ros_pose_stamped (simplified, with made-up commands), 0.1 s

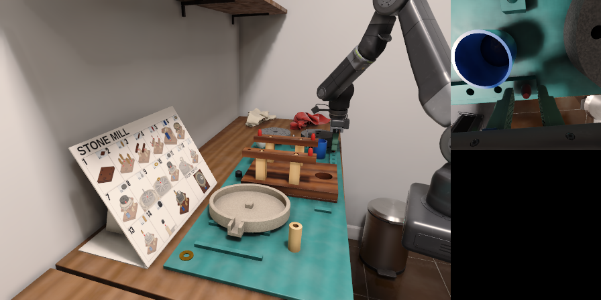R 447 -300 855, 0 0 -100, 25 -97 0, 30. Camera 206 862 1258, 52 -78 -35, -84 -55 -2
pose: {position: {x: 0.4470, y: -0.3000, z: 0.8547}, orientation: {x: 0.992, y: 0.128, z: -0.002, w: 0.001}}
gripper: {position: 0.0297}

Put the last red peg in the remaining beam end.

pose: {position: {x: 0.4478, y: -0.2999, z: 0.8453}, orientation: {x: 0.992, y: 0.128, z: -0.001, w: 0.001}}
